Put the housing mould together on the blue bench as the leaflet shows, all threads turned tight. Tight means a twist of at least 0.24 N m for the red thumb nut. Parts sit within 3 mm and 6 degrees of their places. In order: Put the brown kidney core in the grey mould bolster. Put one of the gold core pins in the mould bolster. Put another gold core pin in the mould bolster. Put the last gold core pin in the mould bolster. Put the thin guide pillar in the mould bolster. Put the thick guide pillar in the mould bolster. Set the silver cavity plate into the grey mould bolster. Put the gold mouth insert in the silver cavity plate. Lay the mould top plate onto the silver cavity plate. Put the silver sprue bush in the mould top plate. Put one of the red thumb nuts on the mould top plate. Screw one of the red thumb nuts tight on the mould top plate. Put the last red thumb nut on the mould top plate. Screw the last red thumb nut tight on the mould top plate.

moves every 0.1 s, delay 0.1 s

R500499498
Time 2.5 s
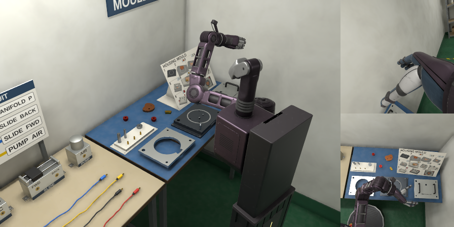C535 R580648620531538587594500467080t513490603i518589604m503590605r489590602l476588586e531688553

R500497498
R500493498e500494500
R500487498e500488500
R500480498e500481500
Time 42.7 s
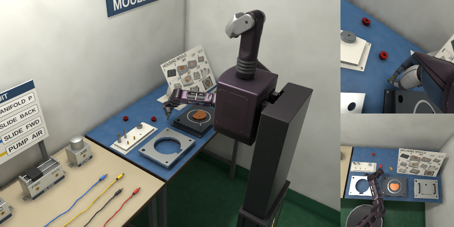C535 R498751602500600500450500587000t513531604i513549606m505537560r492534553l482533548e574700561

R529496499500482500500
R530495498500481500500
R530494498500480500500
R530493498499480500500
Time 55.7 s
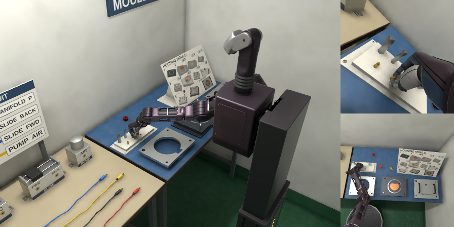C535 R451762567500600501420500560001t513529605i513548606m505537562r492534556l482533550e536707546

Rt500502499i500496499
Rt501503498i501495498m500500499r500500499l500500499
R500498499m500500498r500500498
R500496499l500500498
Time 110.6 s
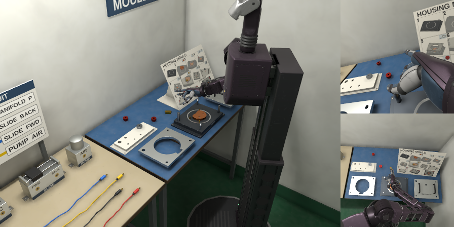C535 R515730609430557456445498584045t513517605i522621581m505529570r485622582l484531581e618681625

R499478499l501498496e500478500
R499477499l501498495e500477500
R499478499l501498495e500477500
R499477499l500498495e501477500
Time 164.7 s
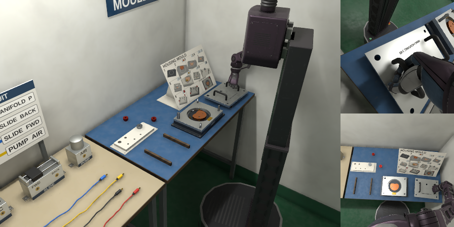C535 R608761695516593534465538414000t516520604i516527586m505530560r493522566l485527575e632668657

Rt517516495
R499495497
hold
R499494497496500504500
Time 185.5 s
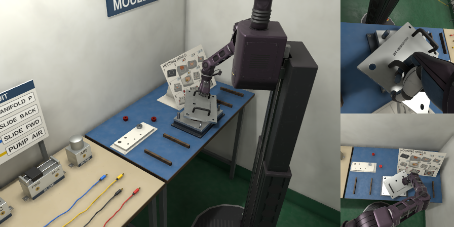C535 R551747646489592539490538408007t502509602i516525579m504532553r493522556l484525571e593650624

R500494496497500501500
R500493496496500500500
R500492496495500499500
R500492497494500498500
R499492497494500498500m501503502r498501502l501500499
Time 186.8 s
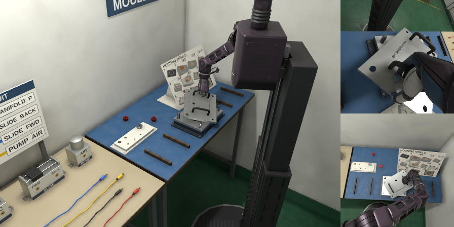C535 R551746645498595532494532406009t499507601i516525578m504535556r492522558l484526571e589651624

Ri500499497m501499495l502498499
Rm501499494l502497498
Rt498505500i501500498m501500492r500499496l502495495
R501494497i501500498m500501491r499498495l501493493
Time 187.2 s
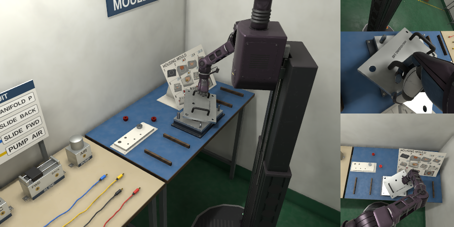C535 R551746645498595532494532406009t499507601i517524576m505533556r493523559l484527573e589651624

Rt498506500i501500498m500501491r498498494l501493491
hold
R501493496495500502500m500501498r500500501l502501499
Ri500500498m499503498r501500502
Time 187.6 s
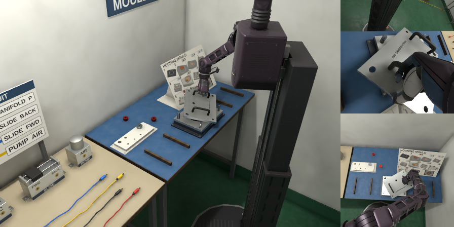C535 R551746645498594533494533406009t499507600i518524574m505533555r491522557l483524570e589651624

Ri501500497m499504497r502501502l503502501
R500495497496500500500t497505500m499503495r502500499l504498498
R499495497496500499500m500502493r501499495l504495495
R498496497496500498500t496504499m501501492r500498492l503494494
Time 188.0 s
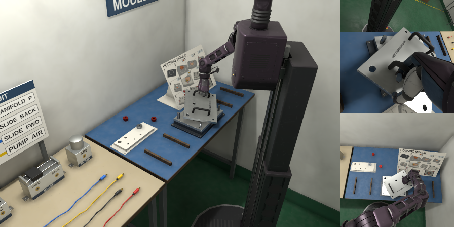C535 R551746645499595532494532405010t499507600i518525572m504535557r493523561l485529574e588651624

R497496497496500497500
R497496497495500496500
R497496497495500495500m500499498r499499500l500498498
R497496497495500495500i500500498m500499497r498498500l499497497
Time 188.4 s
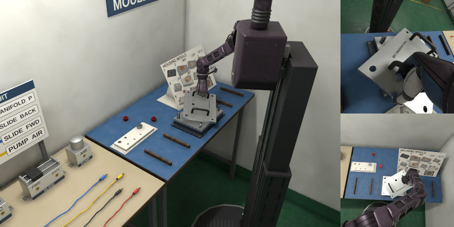C535 R550747645506595531496531405010t499507600i519525572m505534555r493523558l485526572e584654623

R497496497496500495500r497498500l499496496
R498496497496500496500t494504499m500501494r497498498l500495494
R498496497496500497500m500502492r498498496l502494493
R498495497496500498500t494505499m500501492r501499494l505495492
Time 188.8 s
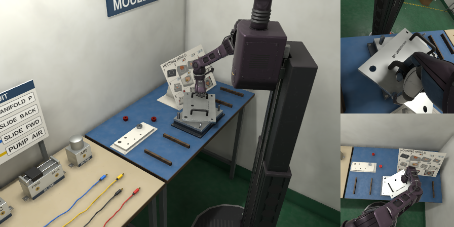C535 R549747645514594530499530405010t499507600i519526571m505534556r490522560l482525571e578657621

R498495497497500499500
R499494497497500499500
R500494497
R500494497496500501500
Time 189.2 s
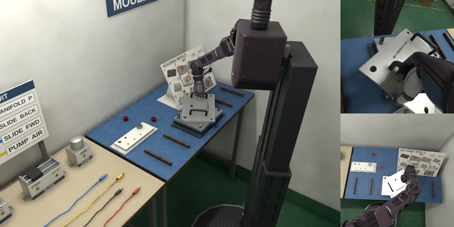C535 R548748645518594530500531405010t498507600i519525571m504534555r492522557l484524569e576658621

R500494497
hold
hold
Rt497488500m500501498r501501502l501503505
Rt496481498m500502498r501501503l500504507
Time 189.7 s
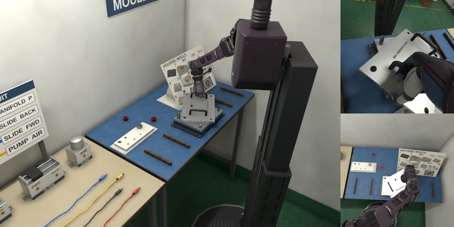C535 R548748645518594530501530405010t499507600i519525571m504533555r492522557l484524569e576658621

Rt491481497r501505503l500507507
Rt492484494m500503496r501505501l501505502
R501501498502500499500t496491496r500505499l502503498
R501501498t500497499m501501495r500500498l502499495
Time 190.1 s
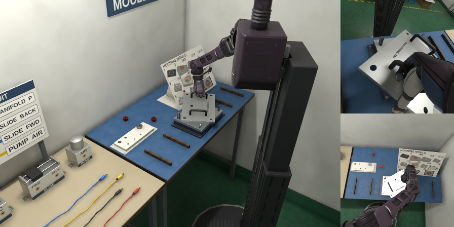C535 R548747645518594528500528404033t490485596i519526571m504536554r493527560l483530575e575658620

Rt502501501m501499495r499497498l502497495
Rt502503502m501497496l502496497
Rt501502501m500496497
Rm499496499
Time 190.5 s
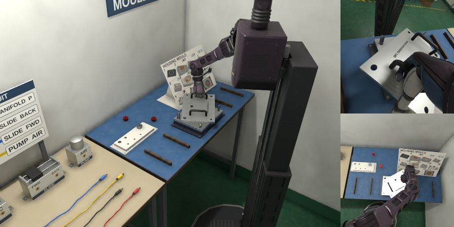C535 R548748645519593530501531405031t492485597i519525571m505532553r492525557l484527571e575659620

Rm498497500l501499499
Rm498500501l501499498
Rm499503500l501498498
R500497498498500501500m500505500l501498498
R500497498497500501500m501505499l502499498
R500497497495500502500m502505499
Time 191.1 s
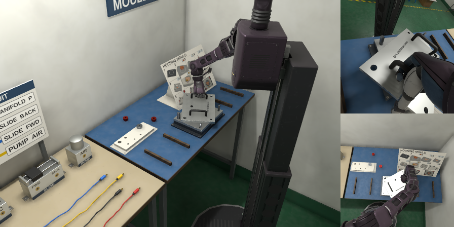C535 R548748645518594528501529404032t492485597i519525571m504535555r492524557l483525570e575659620

R500498497493500502500m502504498l503501499
R500498496492500502500m502502498l503501500
R499497496493500502500m501500498r500499501
R499497496494500502500m500497499l502500501
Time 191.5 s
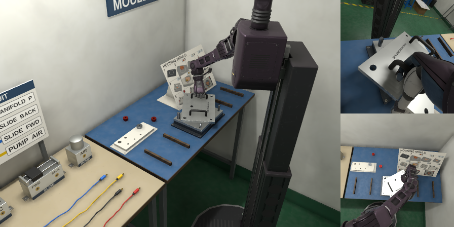C535 R548749644516597519500519402032t492485597i519526571m506536553r492524558l485527570e570661618

R499497497496500502500m498496499r500499500l501500501
Rm497496499l500499500
Rm496498499r500500499
Rm497500499l500499499
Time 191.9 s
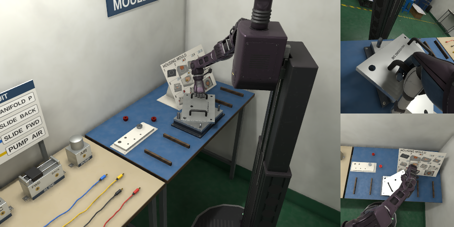C535 R548749643515598516500516401030t492485597i519525571m503531554r492524558l483526571e568662617

Rm499502498l500499498
Rt511497502i498501501m502502500r500503497l501503499
Rt517504506l502503500
Rt518515507r500502501
Rt511517505i499500494m502502498r500503497l503500495
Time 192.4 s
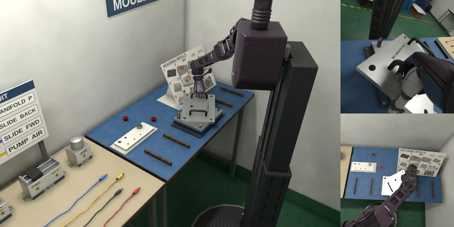C535 R548749644515598516500516401031t504486601i517527572m504533555r492527556l483528570e568662617

Rt505513502i498499492m502502497l504499494
Rt502505500m502502496r499503496l504499493
Rt501500500i498498496r499503496l504500493
Rt502502500m499501498r499502496l502499494
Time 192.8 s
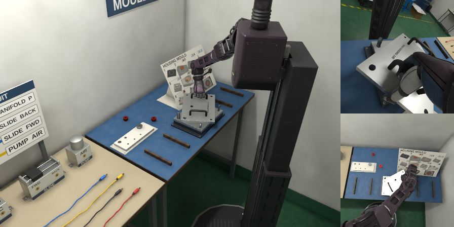C535 R548749644515598516500516401021t512497604i515527565m506535552r492531552l486528563e568662617

Rt505504501m498500500l500499496
Rm496499501r499498500l500499500
Rt505506500m496498503r499496503l499500505
Rt505505500m498498504r500497504l499501506
hold
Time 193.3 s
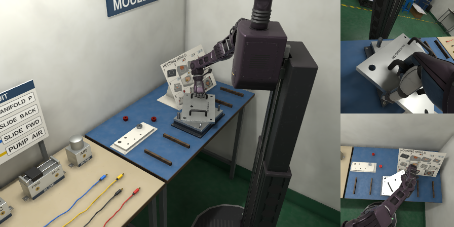C535 R548749644515598516500516401019t516498604i515526565m502533555r491528553l483527565e568662617

Rm504502497r502502499l503501500
R501496498499500500500t501504501r502504497
R501495498498501500500m504503495r502504496e497496503
R501493498t500504500m503503496r500503496l503500498e499494504
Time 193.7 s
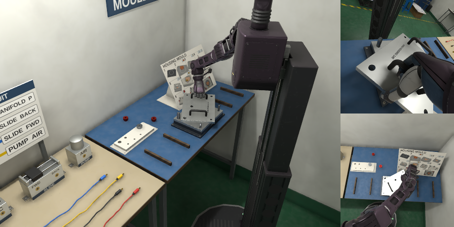C535 R548749644515598516500516401019t518498604i515526565m505534554r493530553l484528567e567661617

R501490498498501501500t499504500r499501497e501494505
R502489498m500501497r497498499l501500498e504494505
R503489498497501501500e502495504
R502489498497501501500e502495504
